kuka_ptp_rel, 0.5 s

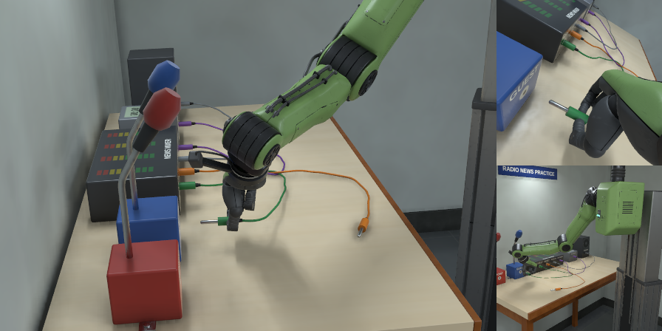R joints 18 28 65 -111 142, 388 -473 838, 6 -9 -99, -91 -42 -2, 2, tips 18 34 106, 18 57 108, 6 45 63, -10 43 56. Torso joints 810. Base. Camera 1292 -41 1361, -85 -37 -38, -39 92 -3

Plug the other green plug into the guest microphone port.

PTP_REL {A1 3.31, A2 1.57, A3 -7.08, A4 6.24, A5 -4.11}
GRIP(0.0)
